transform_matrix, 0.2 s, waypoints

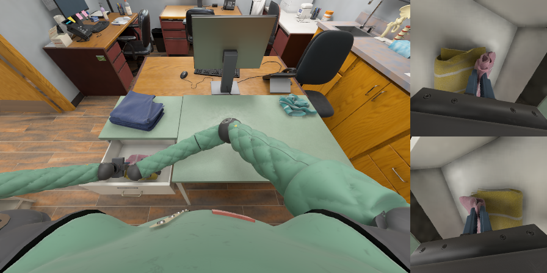R 495 346 679, 54 1 -84, -84 0 -54, 8. L 496 506 680, 54 0 -84, 84 0 54, 8. Base. Head 0 54. Camera 133 9 1511, 58 -1 -82, 0 -100 1
right matrix: 0.007 -0.840 0.543 0.495 -1.000 -0.001 0.011 0.346 -0.009 -0.543 -0.840 0.679; gripper: 0.008
left matrix: 0.001 0.841 0.540 0.496 1.000 -0.001 -0.001 0.506 0.000 0.540 -0.841 0.680; gripper: 0.008
base: 0.000 0.000 0.000
head: -0.002 0.949

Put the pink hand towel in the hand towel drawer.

right matrix: 0.006 -0.880 0.475 0.486 -1.000 -0.001 0.010 0.345 -0.008 -0.475 -0.880 0.673; gripper: 0.004
left matrix: 0.001 0.882 0.472 0.486 1.000 -0.005 0.006 0.507 0.007 0.472 -0.882 0.674; gripper: 0.004
